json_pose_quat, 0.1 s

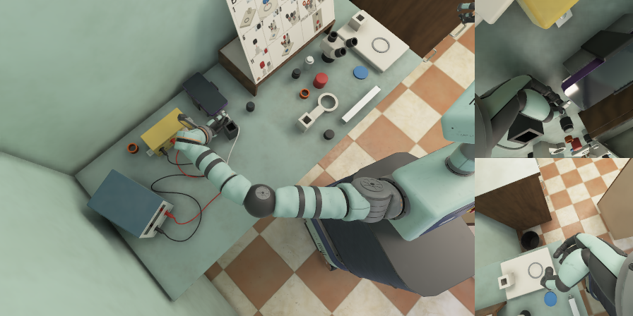R 529 -276 262, 72 35 -60, -27 -66 -70, 12, tips 14 22 91, 14 56 91, 5 37 62. L 590 484 42, 45 -89 -5, 10 0 100, 1, tips 14 -30 104, 20 -43 105, 3 -45 105. Base. Camera 209 615 940, 24 -12 -96, -40 -91 1
{"right": {"position": [0.529, -0.276, 0.262], "rotation": [0.308, -0.851, 0.277, -0.322], "gripper": 0.012, "thumb": [0.014, 0.022, 0.091], "index": [0.014, 0.056, 0.091], "middle": [0.005, 0.037, 0.062]}, "left": {"position": [0.590, 0.484, 0.042], "rotation": [0.679, 0.695, 0.197, 0.130], "gripper": 0.001, "thumb": [0.014, -0.030, 0.104], "index": [0.020, -0.043, 0.105], "middle": [0.003, -0.045, 0.105]}, "base": [0.000, 0.000, 0.000]}

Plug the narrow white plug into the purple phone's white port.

{"left": {"position": [0.591, 0.484, 0.042], "rotation": [0.686, 0.693, 0.197, 0.102], "gripper": 0.000, "thumb": [0.017, -0.050, 0.096], "index": [0.016, -0.029, 0.099], "middle": [0.004, -0.038, 0.102]}}
